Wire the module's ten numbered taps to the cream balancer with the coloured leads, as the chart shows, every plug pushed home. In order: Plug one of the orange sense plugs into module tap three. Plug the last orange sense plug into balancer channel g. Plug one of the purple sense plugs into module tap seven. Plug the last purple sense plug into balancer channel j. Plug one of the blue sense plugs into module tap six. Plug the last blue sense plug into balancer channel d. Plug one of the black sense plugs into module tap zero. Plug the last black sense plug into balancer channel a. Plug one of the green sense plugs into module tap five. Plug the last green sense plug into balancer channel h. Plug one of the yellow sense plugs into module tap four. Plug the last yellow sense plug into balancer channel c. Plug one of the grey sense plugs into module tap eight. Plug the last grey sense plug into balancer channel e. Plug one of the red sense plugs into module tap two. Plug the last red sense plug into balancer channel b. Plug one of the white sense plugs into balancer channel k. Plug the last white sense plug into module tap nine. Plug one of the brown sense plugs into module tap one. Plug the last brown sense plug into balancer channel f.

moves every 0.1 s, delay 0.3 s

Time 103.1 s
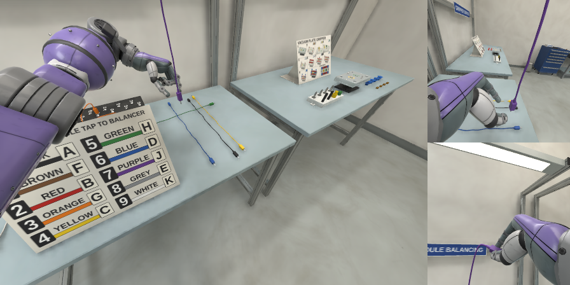C546 R487437360435559549500436577001t517535625i516557625m507545563r490543556e560475280 L465557365545576453427501431016t515475624i515431626m506456574r490460566e429533301 E500546

hold
hold
hold
hold
hold
L503501497t500499500i500502500
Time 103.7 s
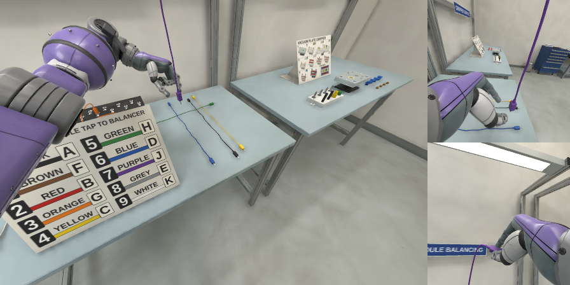C546 R487437360435559549500436577001t516535625i516558625m507545563r490543556e560475280 L465557365545576453427500431016t515475624i515431626m506456574r490460566e429533301 E500546

L507502493
L510503489500500501500t500495499i500506499m500500499
L512502487t500499500i500501500m499500500
L511502488m499500500
L507501492m500500501
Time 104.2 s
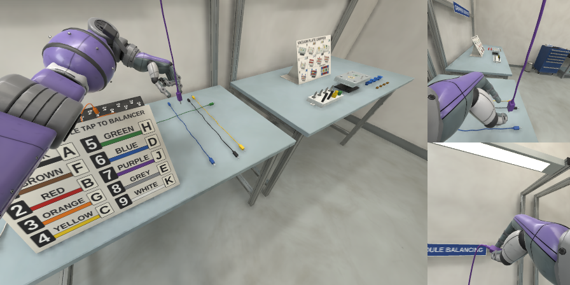C546 R487437360435559549500436577001t516535625i516558625m507545563r490543556e560475280 L466557364545576453428500431015t515474624i515433626m506456574r490460566e426536300 E500546

hold
hold
hold
Lt500495500i500506500
hold
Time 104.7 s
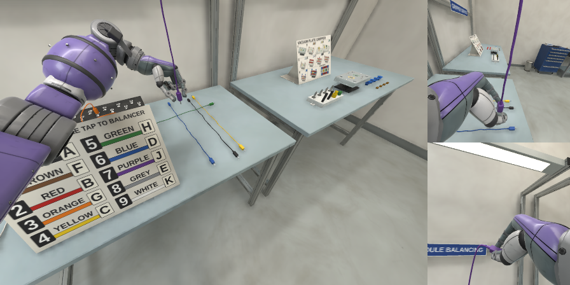C546 R487437360435559549500436577001t516535625i516558625m507545563r490543556e560475280 L471558359544577453428500431013t515473624i515434626m506456575r490460566e421543297 E500546

Li501507500
Lt500496500i501507500
Lt500496500i501506500
Lt500498500
Lt500495498i501507497m500500499
Lt501490496i502512495m500500497r500500497
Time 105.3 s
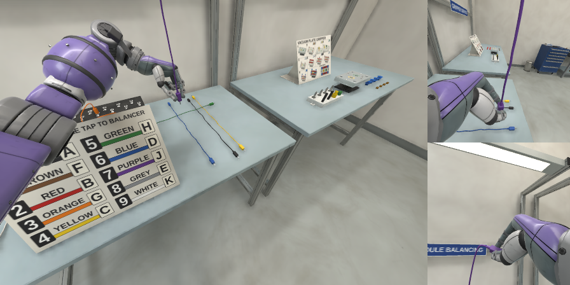C546 R487437360435559549500436577001t516535625i516558625m507545563r490543556e560475280 L471558359544576453427500431004t515468624i516442626m506456575r490460566e421543297 E500546

Lt501485495i502514494
Lm500500497r500500497
Lm500500497r500500497
Lm500500497
Lm500500497r500500497
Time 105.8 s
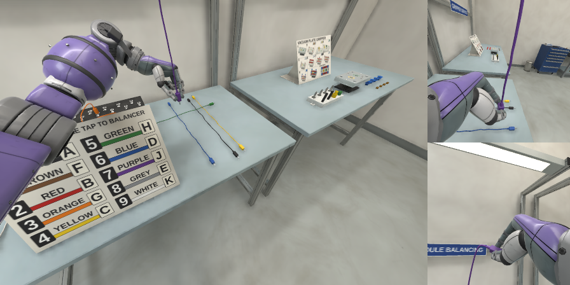C546 R487437360435559549500436577001t516535625i516558625m507545563r490543556e560475280 L471558359544576453427500431002t515467624i517444625m506456572r490460563e421543297 E500546

hold
Lm500500497r500499497
hold
Lm500500497r500499498
hold
Lm500500497r500499499
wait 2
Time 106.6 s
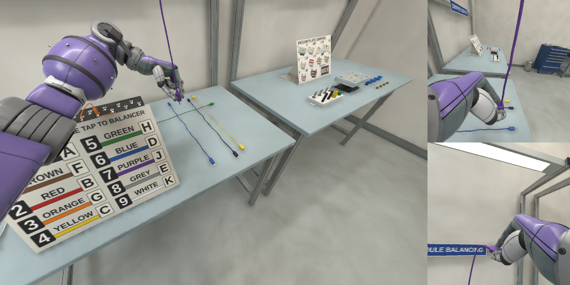C546 R487437360435559549500436577001t516535625i516558625m507545563r490543556e560475280 L471558359544576453427500431002t515467624i516444625m506456564r490458557e421543297 E500546

Lt502486495m500499499r500499499
hold
hold
hold
hold
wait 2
